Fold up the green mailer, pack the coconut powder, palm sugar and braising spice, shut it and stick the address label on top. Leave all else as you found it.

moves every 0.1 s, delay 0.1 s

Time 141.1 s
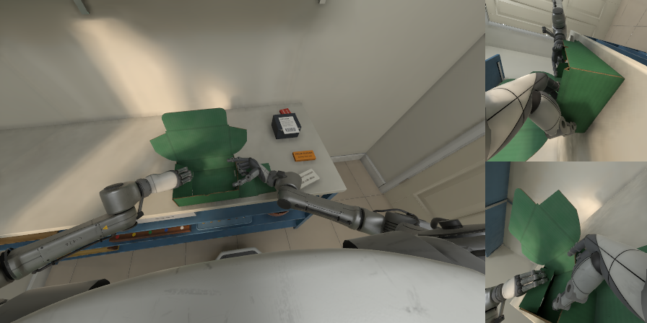C556 R490650338403509476476505597067t510496634i518611634m507547581r489544572e612625275 L435657335505572570403521485043t514479634i524415635m506423635r489427632e357597236 E492556

Ri494495500 L496509502502499509500t500496499i501506499
Ri494496500 L496510502502498510500t499497499i501507500
Ri494495501 L495511502502498510500t500496500i501507501
Ri494495501 L494513503501499511500t500496500
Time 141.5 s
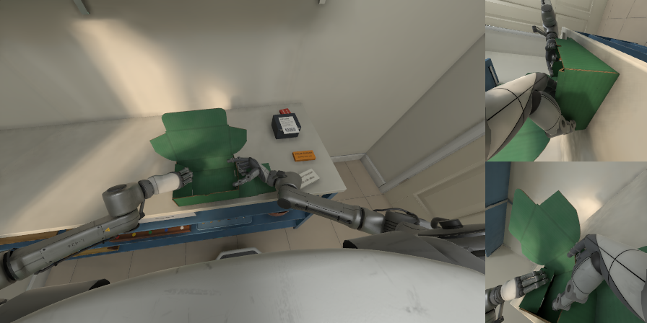C556 R490650338403509476476505597066t510496634i517608635m506547581r489544572e612625276 L435657336497568573402511485042t514476633i523413635m505421635r488425632e357598236 E492556

Ri494493501 L492514504500499511500t500496500
Rm500500499 L491515504500498511500t500496499i502509500
R500510499500500500500 L490517504500498512500t500496499
Ri494494500 L489519505500498512500t500496499
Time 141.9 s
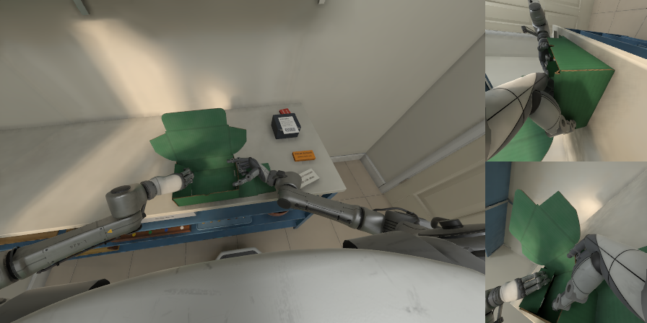C556 R490650338403509476476505597065t510496634i517606636m506547580r489544572e612625276 L434657336490565576401502486044t514475634i522410635m505420634r488425632e357598238 E492556

L488519505500498511500t500497500
hold
Rm501500500 Lt500497499
Ri495495500 Lt500497499
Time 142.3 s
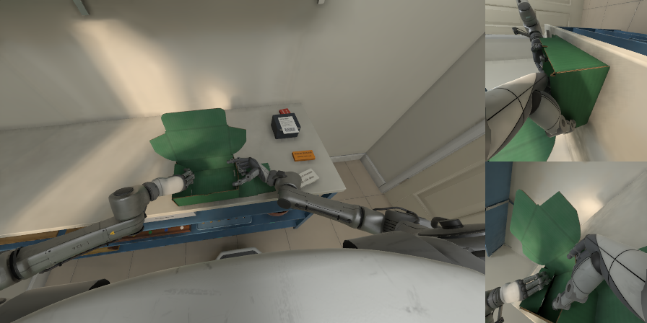C556 R489650338403509476476504597063t510497634i516604636m506547580r489544572e611625277 L434658336486561578401495487045t514475634i520408635m504420634r488425632e357599238 E492556

Lt500497499
Ri496495501 Lt500497500
Ri496495501 Lt500497500
Lt500497500
Rm499500500 Lt500497499
